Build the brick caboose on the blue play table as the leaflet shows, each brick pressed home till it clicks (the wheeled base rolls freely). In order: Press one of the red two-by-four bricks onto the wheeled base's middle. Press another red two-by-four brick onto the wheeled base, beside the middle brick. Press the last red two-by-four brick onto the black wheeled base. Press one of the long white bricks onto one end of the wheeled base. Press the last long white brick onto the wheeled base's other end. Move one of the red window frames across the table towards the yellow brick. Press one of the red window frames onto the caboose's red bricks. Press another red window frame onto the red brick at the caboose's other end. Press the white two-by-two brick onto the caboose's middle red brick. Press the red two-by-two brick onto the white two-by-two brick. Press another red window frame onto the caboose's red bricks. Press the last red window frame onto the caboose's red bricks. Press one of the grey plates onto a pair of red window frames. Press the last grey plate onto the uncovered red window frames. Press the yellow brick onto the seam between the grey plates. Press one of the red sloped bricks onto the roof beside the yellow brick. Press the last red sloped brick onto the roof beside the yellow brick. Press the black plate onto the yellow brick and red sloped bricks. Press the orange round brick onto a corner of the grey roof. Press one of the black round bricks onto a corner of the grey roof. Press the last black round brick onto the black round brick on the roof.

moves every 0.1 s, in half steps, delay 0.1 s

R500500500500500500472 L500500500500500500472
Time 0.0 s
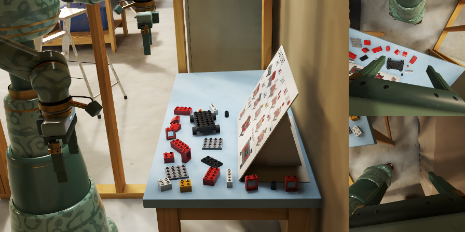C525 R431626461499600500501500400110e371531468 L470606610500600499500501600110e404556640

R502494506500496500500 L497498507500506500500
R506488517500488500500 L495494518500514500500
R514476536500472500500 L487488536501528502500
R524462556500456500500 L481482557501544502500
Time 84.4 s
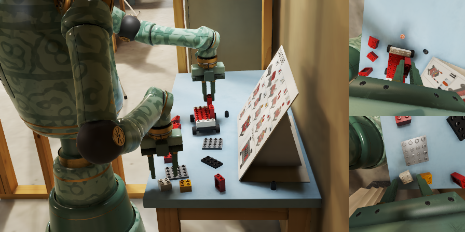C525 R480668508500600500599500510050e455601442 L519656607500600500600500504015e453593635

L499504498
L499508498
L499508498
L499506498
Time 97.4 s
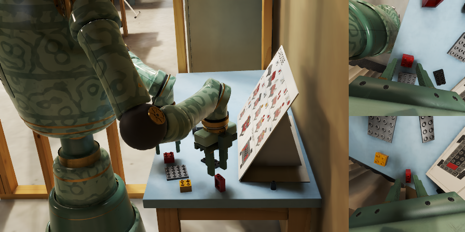C525 R516663502500600500578500563034e477596443 L482670544500600500600500507050e444608605

L500520500
L500512500
hold
L498502501
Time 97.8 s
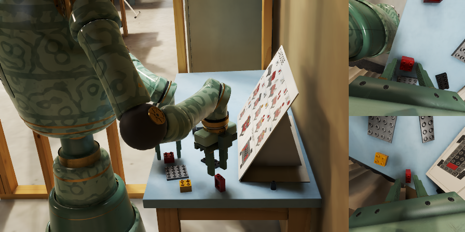C525 R516663502500600500578500563034e477596443 L482674544500600500600500507050e443608604

L498502501500498500460
L500500500500498500460
L499498498500500500460
L500500500500500500490
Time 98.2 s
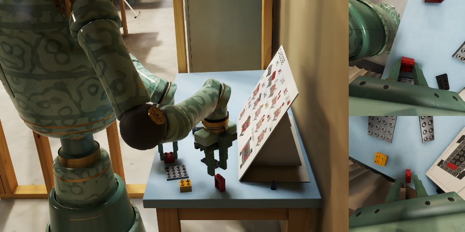C525 R516663502500600500578500563034e477596443 L482674544500600500600500508030e443608604

L500500500500500500490
L500500500500500500490
hold
hold
hold
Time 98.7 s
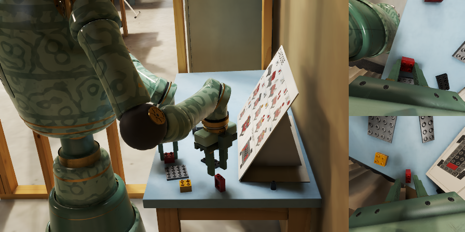C525 R516663502500600500578500563034e477596443 L482674544500600500600500507030e443608604

hold
L499480503
L503458508
L515434528
L530418552
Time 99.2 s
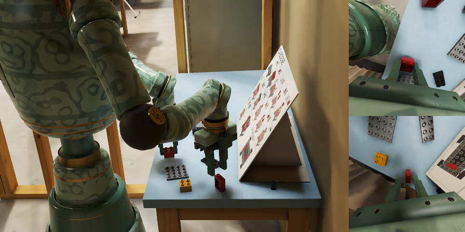C525 R516663502500600500578500563034e477596443 L484666546500600500600500507030e444608607

L544410581500502500500
L553412599
L557434606501502502500
L560458606
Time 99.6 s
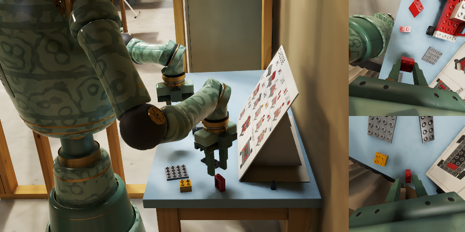C525 R516663502500600500578500563034e477596443 L494649565500600499600500506030e449602622

L559480607501502502500
L557492606
L554498601502502499500
L549500592
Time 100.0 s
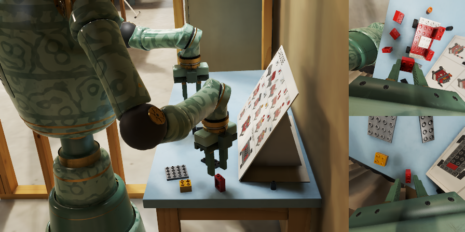C525 R516663502500600500578500563034e477596443 L507647588499600500600501505030e450596633

L535512566502502499500
L520522539
L507528515
L502528503
